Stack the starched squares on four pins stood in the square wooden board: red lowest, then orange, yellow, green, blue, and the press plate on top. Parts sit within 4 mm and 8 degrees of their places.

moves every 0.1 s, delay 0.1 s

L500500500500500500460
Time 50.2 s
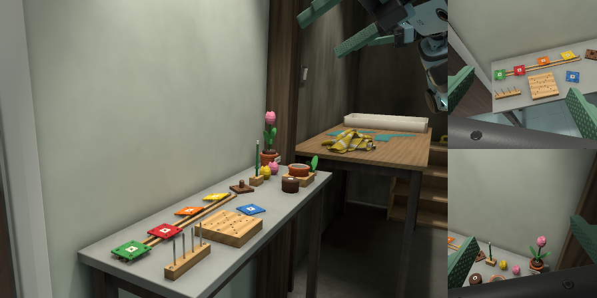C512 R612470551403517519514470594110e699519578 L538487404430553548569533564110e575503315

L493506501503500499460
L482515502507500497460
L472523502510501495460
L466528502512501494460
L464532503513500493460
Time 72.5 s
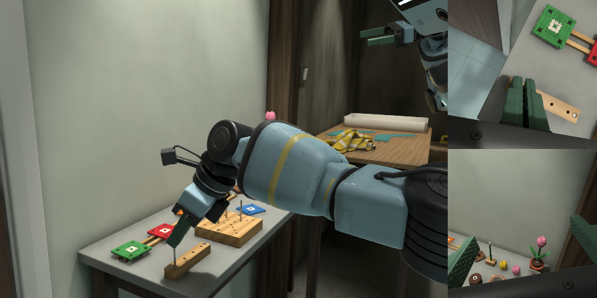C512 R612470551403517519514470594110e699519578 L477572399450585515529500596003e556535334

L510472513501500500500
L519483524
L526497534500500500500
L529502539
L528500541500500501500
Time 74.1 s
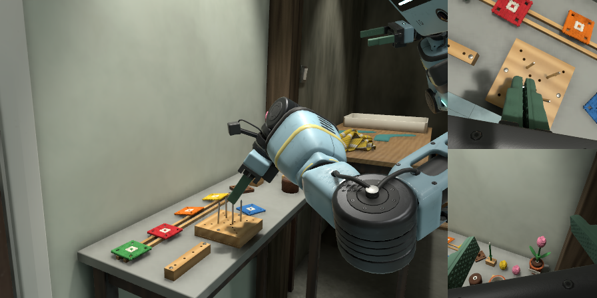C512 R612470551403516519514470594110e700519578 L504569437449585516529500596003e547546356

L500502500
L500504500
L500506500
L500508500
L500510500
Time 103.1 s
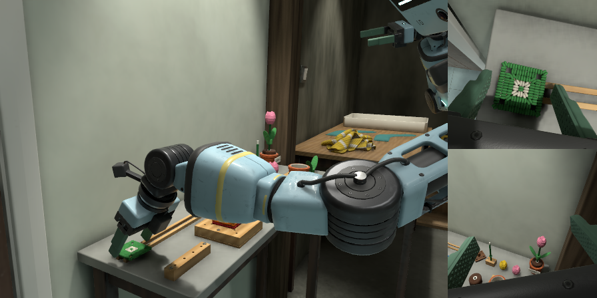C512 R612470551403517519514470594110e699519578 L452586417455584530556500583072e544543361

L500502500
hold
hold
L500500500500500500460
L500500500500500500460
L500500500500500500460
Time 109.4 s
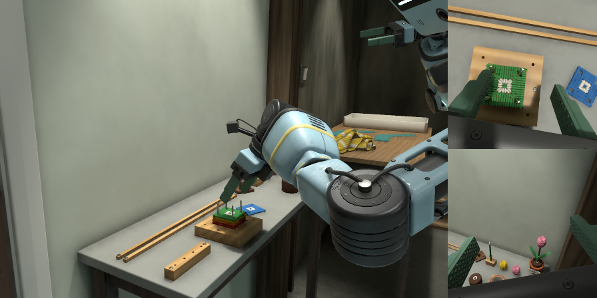C512 R612470551403516519514470594110e699519578 L509567452458585533561500579072e544545363

L520506544499514499500
L512515545500513499500
L510520541500512499500
L510523533500511500500
L507524520500508500500
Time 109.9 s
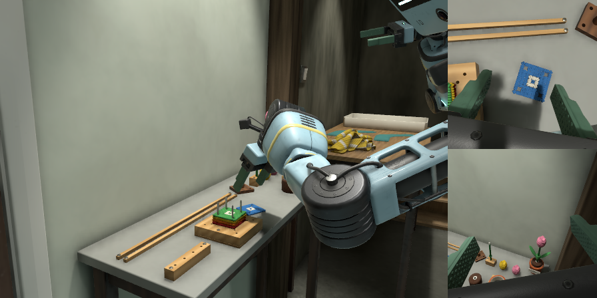C512 R612470551403517519514470594110e699519578 L517575476469586541580500560072e542549380

L503523508500504500500
L500514502
hold
hold
hold
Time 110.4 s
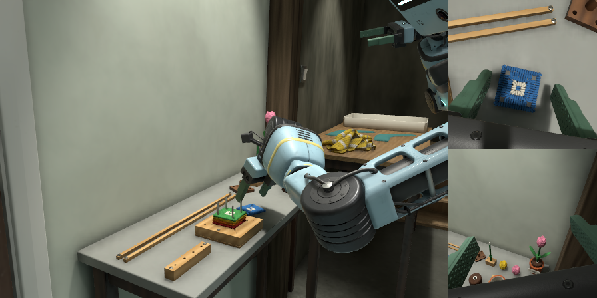C512 R612470551403516519514470594110e699519578 L518581478470586542582500558072e544552381

L500506499500501500500
L500513499
L500514499
L500510500e501501497
L500509500501500500500
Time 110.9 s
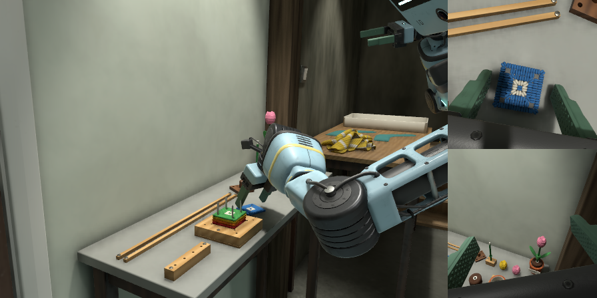C512 R612470551403517519514470594110e699519578 L518586478471586542582500557072e545553380

L499509500
L500507500
hold
hold
hold
L500500500500500500460
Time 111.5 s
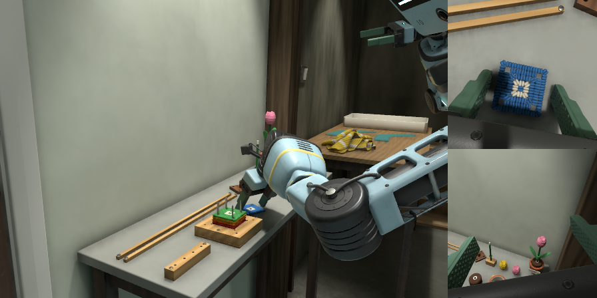C512 R612470551403517519514470594110e699519578 L518589478471586543582499557072e545554379

L500500500500500500460
L500500500500500500460
L500500500500500500490
L500500500500500500490
L500500500500500500490
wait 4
L500489499500499500500
L499477497500497500500
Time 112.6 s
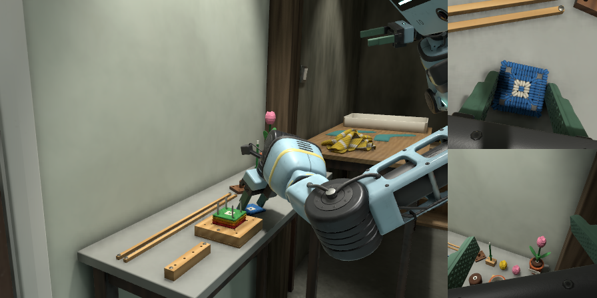C512 R612470551403517519514470594110e699519578 L518588478471586543582499557057e545554379

L494469488500493500500
L490467477500490500500
L487466469500488500500
L484468464500487500500
L481472461500487499500
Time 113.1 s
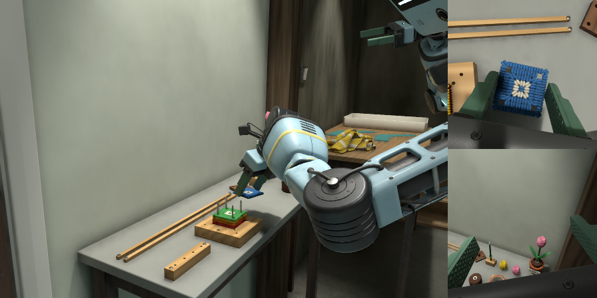C512 R612470551403516519514470594110e699519578 L514571467464585538572499570057e542547372

L479477459500487499500
L480489461500488500500
L482500465500489500500
L486509474499492500500
L491513485499495500500
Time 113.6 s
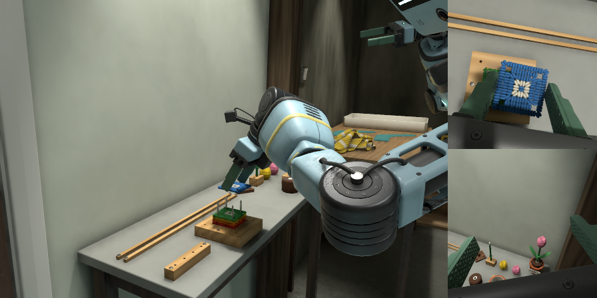C512 R612470551403516519514470594110e699519578 L503565446457586529554499584057e544543359

L496510494
L499504498
hold
hold
L500502500
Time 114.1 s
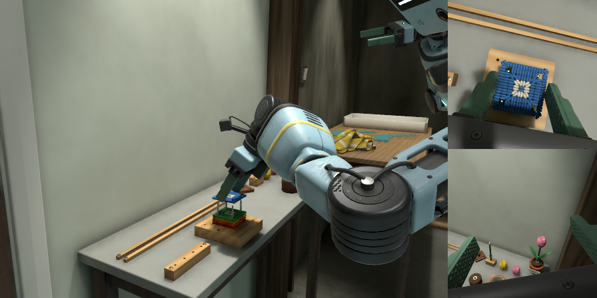C512 R612470551403517519514470594110e699519578 L502568444456586527552499585057e545543358

L500504500500499501500
L500505500
L500505500
L500504500
L500504500
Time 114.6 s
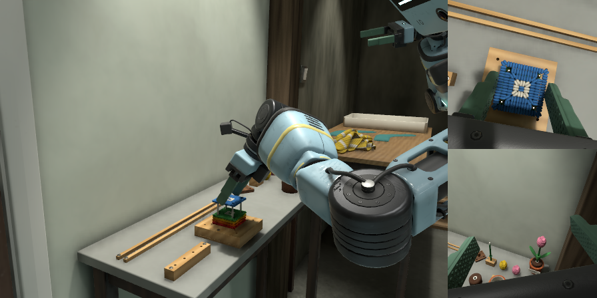C512 R612470551403517519514470594110e699519578 L502570444455585527551500586057e546544357

hold
hold
hold
L500508500500500499500
L500516500
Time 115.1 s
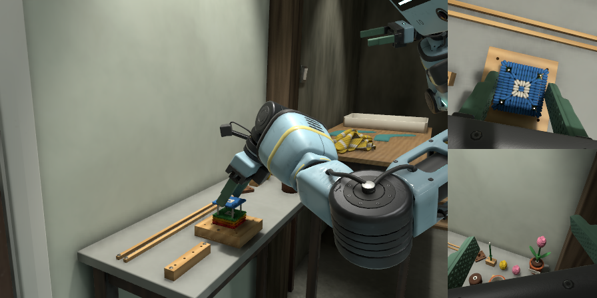C512 R613470551403516519514470594110e699519578 L502572444456586527551499586057e546545357

L501516500
L501509500
L501504500
hold
hold
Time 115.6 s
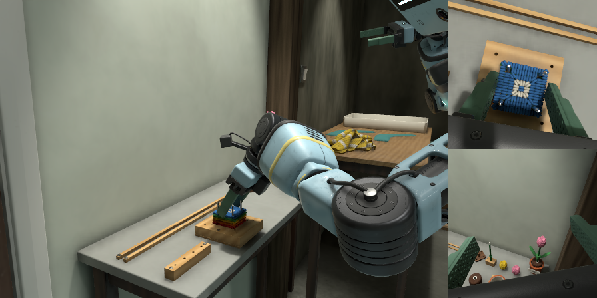C512 R612470551403516519514470594110e699519578 L503576444456586527551499586057e547547357

L500501500500500500515
hold
hold
hold
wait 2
L500488501500502500496
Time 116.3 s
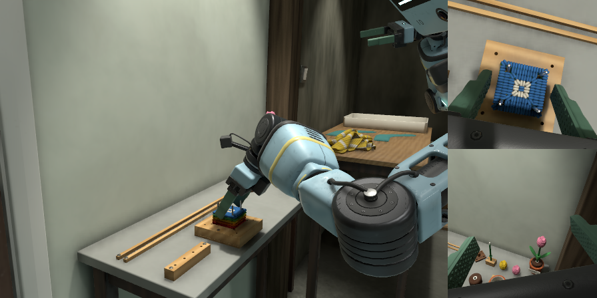C512 R612470551403517519514470594110e699519578 L503577444456586527551499586072e547547357

L501477505500503500500
L503475519500506500500e490490515
L507479535501509500500
L509486545501510500500
L510492549500511500500
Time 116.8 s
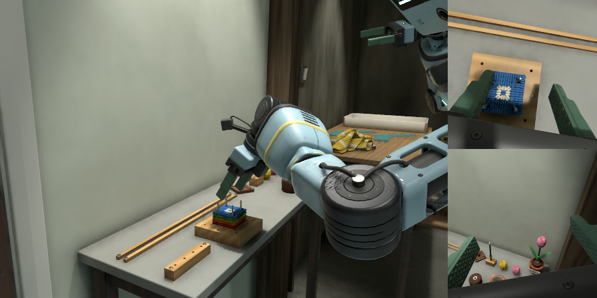C512 R612470551403517519514470594110e699519578 L504566455459585532560499580068e542544367

L510497550500511501500
L510500551501511501500
L509503550501510500500
L509504550500510500500
L509505550501510501500
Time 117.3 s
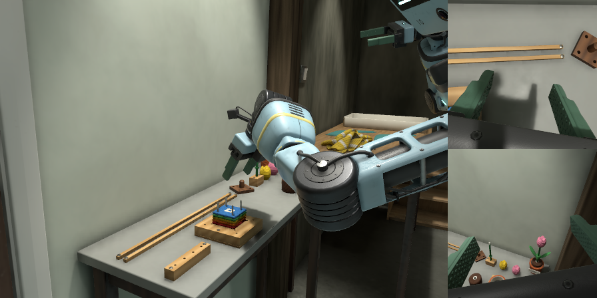C512 R612470551403517519514470594110e699519578 L509566482466585540575499566068e540544390

L509506550501510501500
L509506550501510501500
L508506549501510501500
L507508546501510500500
L506509540501508500500
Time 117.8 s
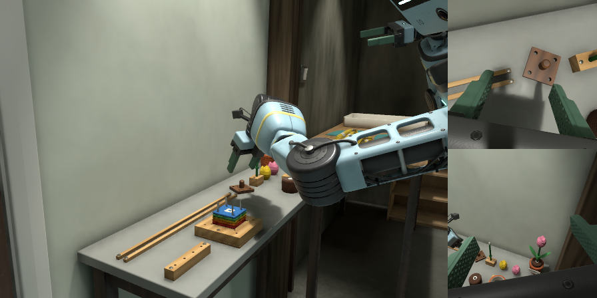C512 R612470551403517520514470594110e699519578 L513569509473584546586500551068e543542412

L504514527500506501500
L501516514500503501500
L500511505501501500500
L500504501
hold
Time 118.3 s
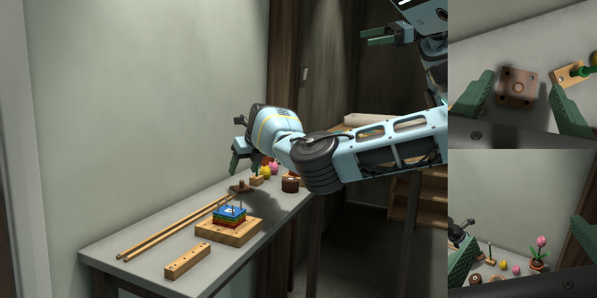C512 R612470551403517519514470594110e699519578 L515575520477584549590500544068e546542419

hold
L499509499499500500464
L499517498
L500518499
L500515499
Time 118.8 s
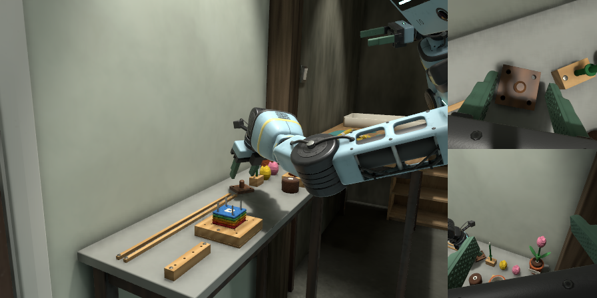C512 R612470551403517519514470594110e699519578 L514581519477584548590500544036e547545419

L500513500
L500511500
L500506500
hold
L500500500
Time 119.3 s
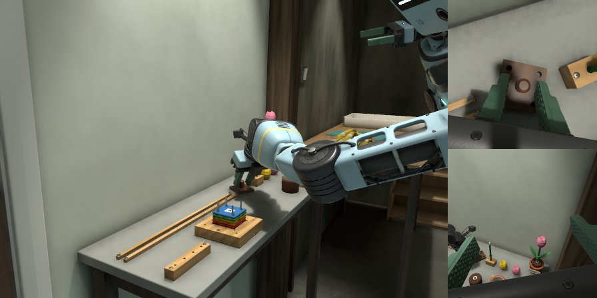C512 R612470551403517519514470594110e699519578 L514585519477584548590500544032e548546419

hold
L500500500500500500468
hold
hold
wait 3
L500489499500499500500
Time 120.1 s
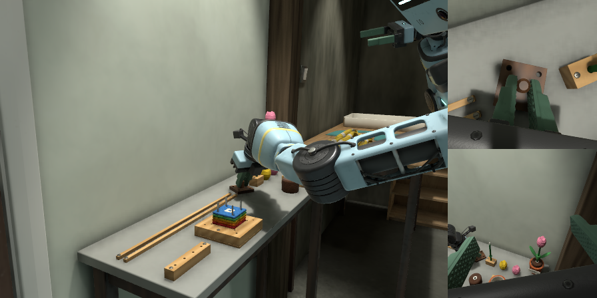C512 R612470551403517519514470594110e699519578 L514585519477584548590500544014e548546419

L499477496500497500500
L497472484500494500500
L495473471500491500500
L493476460500489500500
L492481453500489500500
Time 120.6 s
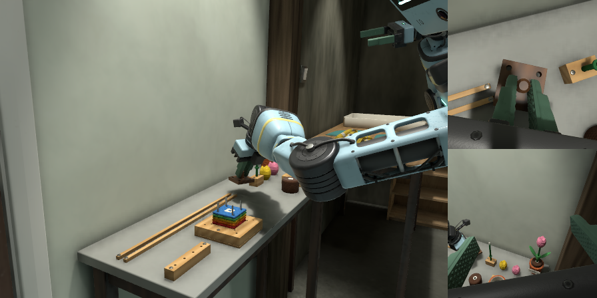C512 R612470551403516519514470594110e699519578 L513573510471584546585500553014e543544409

L492486450499489500500
L492488449499489499500
L493489449500489499500
L494490449500490500500
L494492448499490500500
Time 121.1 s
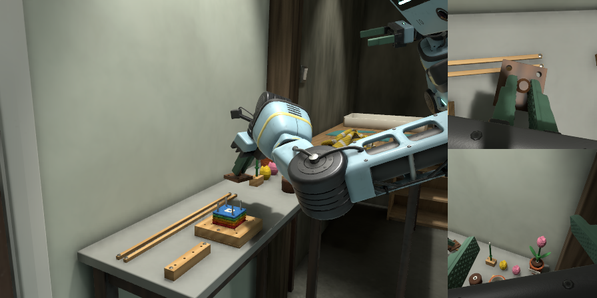C512 R612470551403516519514470594110e699520578 L510565483462584539572500569014e540544387

L492493448499490499500
L491494448500490499500
L490496449499490499500
L490497453499491500500
L491500459500492500500
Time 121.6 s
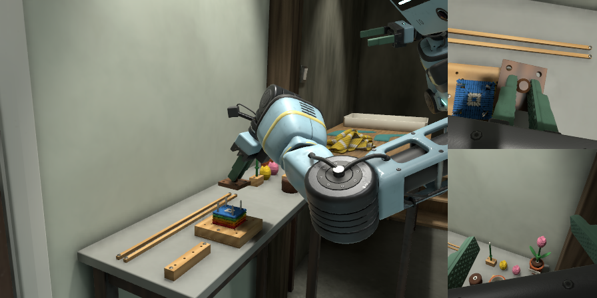C512 R612470551403516519514470594110e699520578 L505562453456584531557500582014e542542365

L493505470500494500500
L495509481500496500500
L497507491
hold
hold
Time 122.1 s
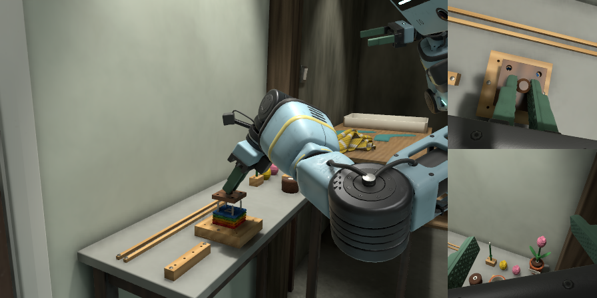C512 R612470551403517519514470594110e699519578 L503564444454584528551500586014e545542357

hold
L501503500499500500500
L501505500
L500506501
L500505500
L500505500
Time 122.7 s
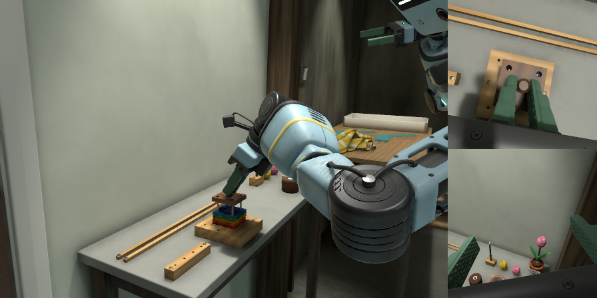C512 R612470551403517519514470594110e699519578 L503567444454585527551500586014e545543357

L500504500
hold
hold
hold
L500505499
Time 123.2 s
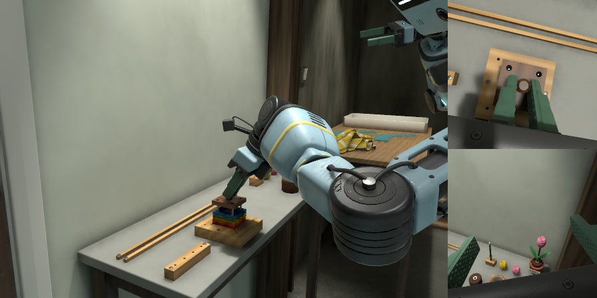C512 R612470551403517519514470594110e699519578 L503568444454585527551500586014e546543357

L501509499
L501510499501500500500
L501508500
L500505500
hold
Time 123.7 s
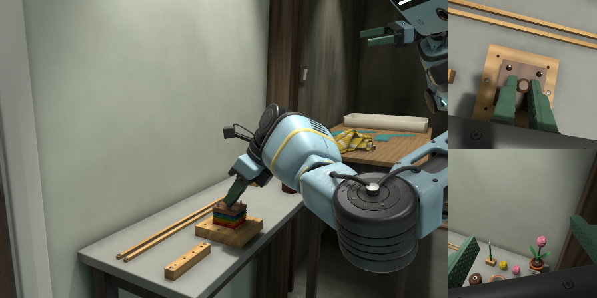C512 R612470551403517519514470594110e699519578 L503572444454584528551499586014e547545356

hold
L500500500500500500510
hold
hold
hold
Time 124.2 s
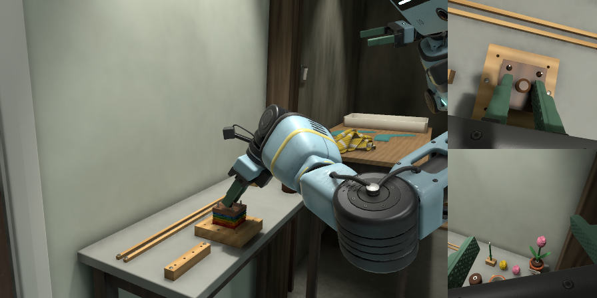C512 R612470551403517519514470594110e699519578 L503572444454584528551499586024e547545356

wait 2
L500498500
L500488500
L502475499
L510466494
L518463488
L521465486
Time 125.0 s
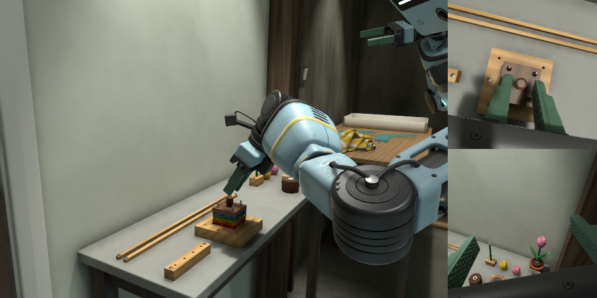C512 R612470551403517519514470594110e699519578 L506560442454584528551500586024e545540354

L519472488
L512484493
hold
hold
hold
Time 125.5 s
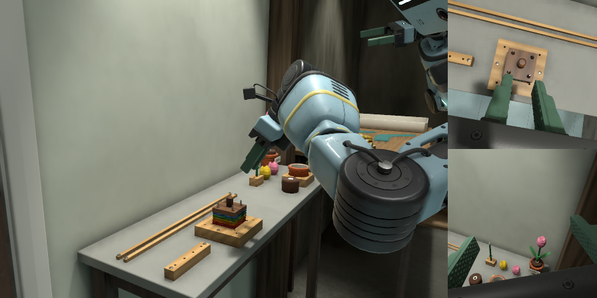C512 R612470551403516519514470594110e699519578 L513551438454584528551500586024e545537353

hold
hold
hold
hold
hold
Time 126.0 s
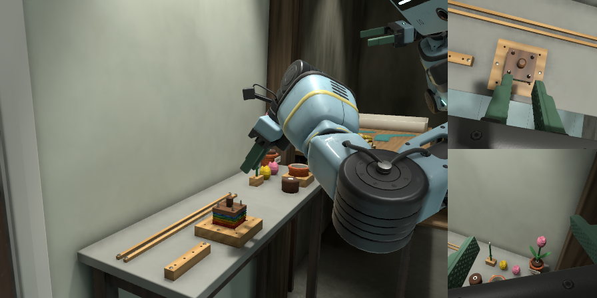C512 R612470551403517519514470594110e699519578 L513551438454584528551500586024e545537353

hold
hold
hold
hold
hold
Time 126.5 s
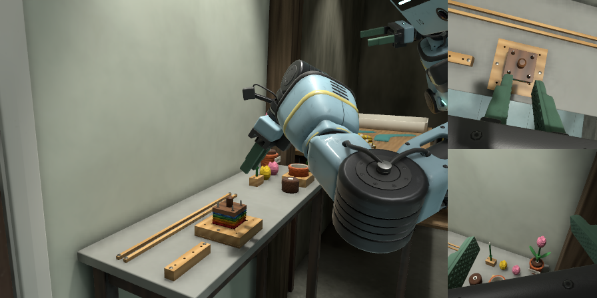C512 R612470551403517519514470594110e699519578 L513551438454584528551500586024e545537353

done
